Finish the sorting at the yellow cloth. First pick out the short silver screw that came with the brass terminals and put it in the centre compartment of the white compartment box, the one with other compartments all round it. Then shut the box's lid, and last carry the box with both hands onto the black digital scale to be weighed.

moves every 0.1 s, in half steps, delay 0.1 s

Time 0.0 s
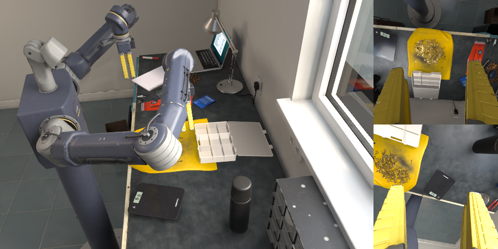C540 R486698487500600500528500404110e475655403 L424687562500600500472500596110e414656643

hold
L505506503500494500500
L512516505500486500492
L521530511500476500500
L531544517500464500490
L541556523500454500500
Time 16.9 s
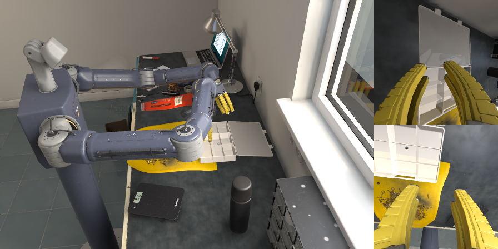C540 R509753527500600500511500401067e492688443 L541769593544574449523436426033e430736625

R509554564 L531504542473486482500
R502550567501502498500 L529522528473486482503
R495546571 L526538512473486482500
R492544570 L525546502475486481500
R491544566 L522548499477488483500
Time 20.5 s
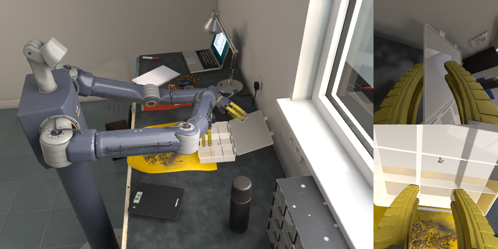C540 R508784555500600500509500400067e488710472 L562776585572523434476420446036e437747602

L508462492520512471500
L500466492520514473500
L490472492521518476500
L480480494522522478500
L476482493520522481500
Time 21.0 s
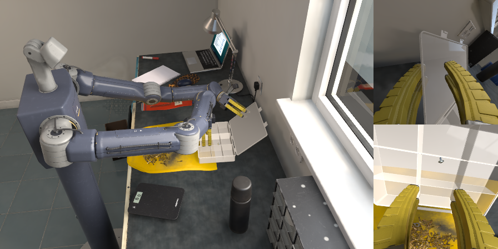C540 R508784555500600500509500400067e488710472 L561767583567519428449441438036e439743603

L475484492520524481500
L473486492522524480500
L474484494522524480500
L468484497522522480500e493498514
L467480498522522480500
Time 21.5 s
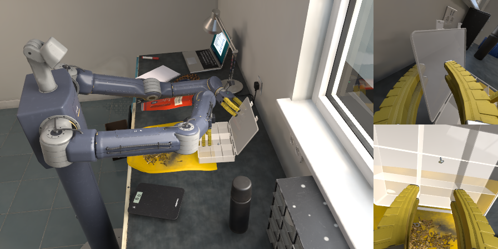C540 R508784555500600500510500400067e488710472 L553763581554523419427466441036e438741608

L463482499522522480500
L462482503522522478500
L459484502522522478500
L462484503520520481500
L469486501515516484500
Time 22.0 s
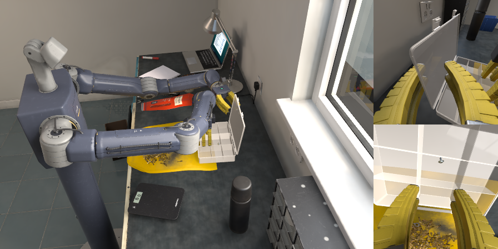C540 R508784555500600500510500400067e488710472 L543758581543530415412493453036e432743616

L480490501509512487500
L490496500505508495500
L496498501
hold
L500500500500500500500
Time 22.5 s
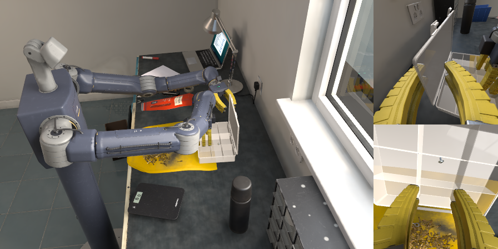C540 R508784555500600500510500400067e488710472 L540757582540532414409500458036e431742618

hold
R500502498498500500510
R500482498
R499460494
R503458468
R506474439e513488435
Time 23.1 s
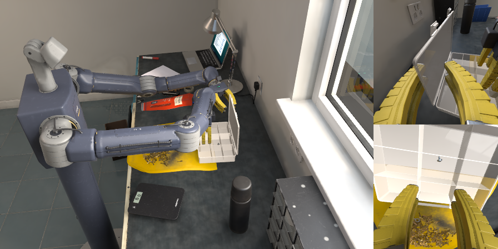C540 R508778552500600500510500400078e490705469 L540757582540532414409500458036e431742618

R508492416500506502500
R510500403502514501500
R509500401503524503500 L493500504504504493500
R508498404503530505500 L485500506507510486503
R509498407501532506500 L478502510509516479500
